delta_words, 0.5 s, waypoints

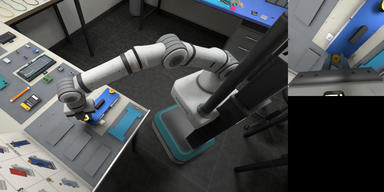R -219 659 280, 0 100 0, 98 0 22, 27. Base. Camera 700, 6 85 52, 100 -7 0

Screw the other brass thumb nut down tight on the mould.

R up 1 near 3 cw 56 close 26 B500500500
